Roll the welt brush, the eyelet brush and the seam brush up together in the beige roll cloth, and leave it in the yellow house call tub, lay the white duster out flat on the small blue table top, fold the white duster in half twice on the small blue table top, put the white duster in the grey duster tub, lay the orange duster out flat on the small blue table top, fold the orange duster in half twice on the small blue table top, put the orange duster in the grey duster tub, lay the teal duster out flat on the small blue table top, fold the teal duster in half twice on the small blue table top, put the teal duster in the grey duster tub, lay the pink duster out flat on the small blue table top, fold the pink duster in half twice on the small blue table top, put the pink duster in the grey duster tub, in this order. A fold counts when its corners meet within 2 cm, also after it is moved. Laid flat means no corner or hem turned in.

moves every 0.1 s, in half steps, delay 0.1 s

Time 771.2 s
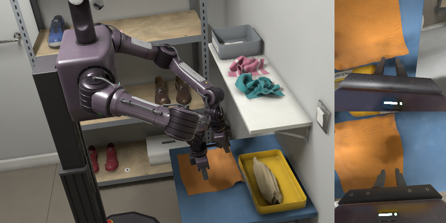C534 R511787551511599501512500401028e496674492 L546790591528596504515492598029e481693640

R427514554500500504500 L505506458492472499503
R432516550500500504500 L504508462492474501500
R442516544500500504500 L502506466492478501500
R458512533 L501504476496482500500
R473506523500500502500 L500502484498490498500
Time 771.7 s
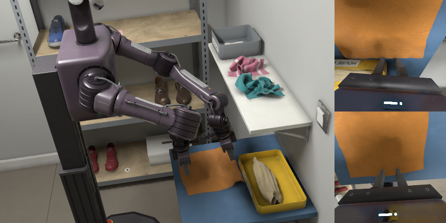C534 R493792564507600501512500401031e497682503 L548792580527596503492499600032e480696627

R485504510 L499500492498496500500
hold
hold
L498498504
hold
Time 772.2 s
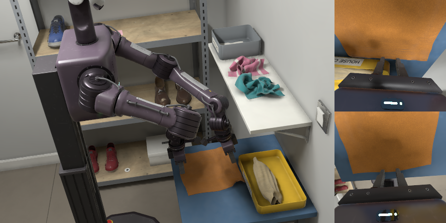C534 R491793566507600501512500401031e497683504 L548792578527596503489500599032e480696626

hold
R498508502 L498508502500498498500
R500518502 L498516502
R500522500 L498520500
R500520500 L498518500
R498512502 L498510502
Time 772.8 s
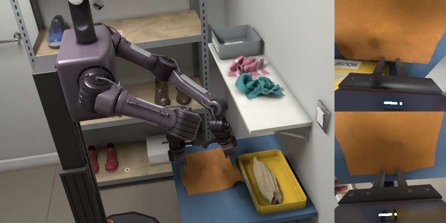C534 R491797566507600501512500401031e497685505 L548797578527596504488499599032e479697623

hold
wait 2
R498498500
R498498500500502500500 L496498500
R498500500 L496500500498500500500
R498504500 L496500500
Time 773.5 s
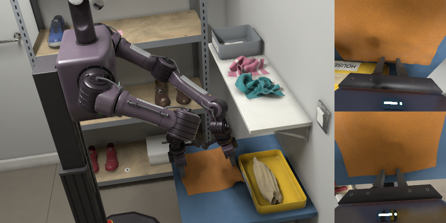C534 R491798566507600501512500401031e497685505 L549797578528596504488500599032e478698622

R498504500 L496502502
R498502500
R498504500 L496502502
R498504500500500498493 L498502502500500500492
hold
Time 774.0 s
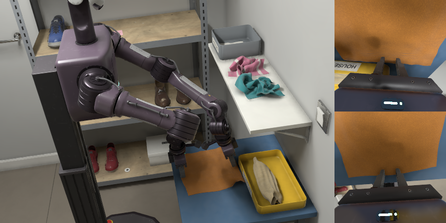C534 R491798566507600501511500401031e496686505 L548797578528596503488500599032e478698622

R498504500500500500500
R498504500500500502504
R498502500
L496502502
R498504500500500498494 L496502502500500500495
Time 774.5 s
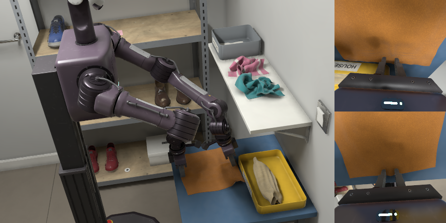C534 R491798566507600501511500401025e496686505 L549797578528596503488500599024e478698622

hold
R498502500500500500500
hold
hold
R498504500
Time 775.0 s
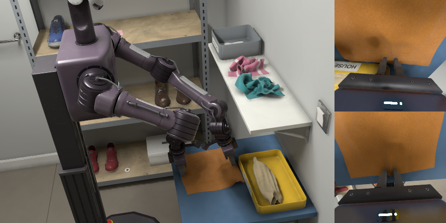C534 R491798566507600501511500401018e496686505 L549797578528596503488500599019e478698622

R498504500500500500494 L496502502500500500492
hold
R498502500
hold
R498504500500500500494 L498504502498500500494
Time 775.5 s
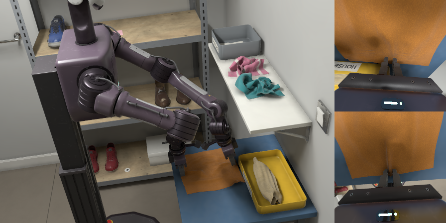C534 R491798566507600501511500401013e496686505 L548797578528596503488500599012e478698622

R498504500500500500494 L496502502498500500494
R498504500500500500495 L496502504500500500495
hold
R498502500
hold
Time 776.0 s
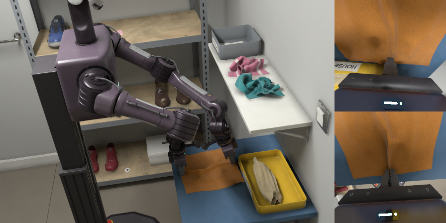C534 R491798566507600501511501401004e496686505 L548797578528596503489500599000e478698622

hold
R498504500
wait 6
L496498502500498500510
L496492502500498500514
L496486502
L496482502500500500524
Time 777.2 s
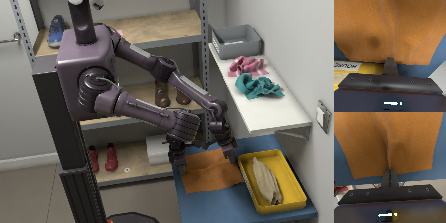C534 R491798566507600501511501401002e496686505 L548796578528596503488500599002e479698623

L496486504
L498492504500500500518
hold
hold
hold
L498508500500500504503
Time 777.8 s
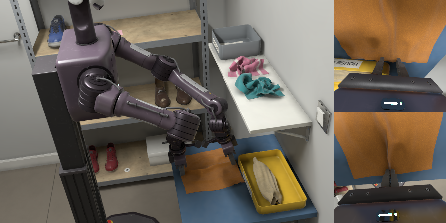C534 R491798566507600501511501401002e496686505 L548795578527596503488500599034e479697624

L498516500499502508500
R498502500 L496512500
hold
hold
hold
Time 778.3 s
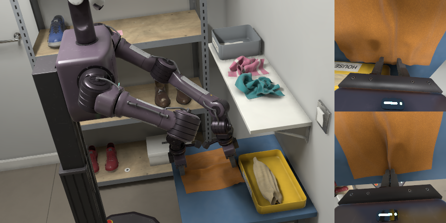C534 R491798566507600501511501401002e496686505 L548797578524597503489500599037e478697619

hold
hold
L498500502
L500502504500498500500
L498504502
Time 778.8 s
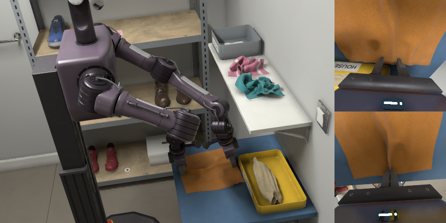C534 R491798566507600501511501401002e496686505 L549797578524597503488500599037e478697618

L498504504
hold
L496504504500500500493
hold
hold
L498504502500500500504
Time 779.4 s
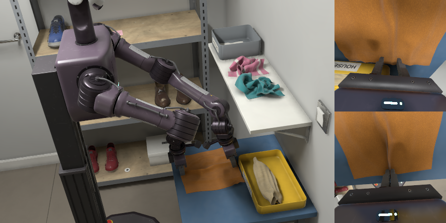C534 R491798566507600501511501401002e496686505 L549798578524597503488500599031e478697617

hold
L496504504
L496504504500500498495
hold
L496504504500500500494
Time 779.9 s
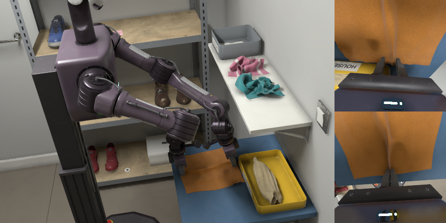C534 R491798566507600501511501401002e496686505 L549798578524597503488500599031e478697617

hold
hold
hold
L494504503500500500496
hold
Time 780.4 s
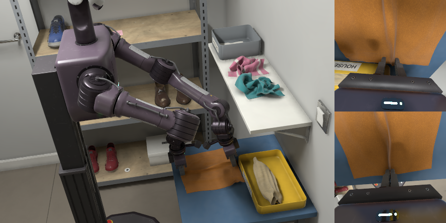C534 R491798566507600501511501401002e496686505 L549798578524597503488500599022e478697617

L495504505500500500494
hold
L494504503500500500495
hold
L494506503500500500494
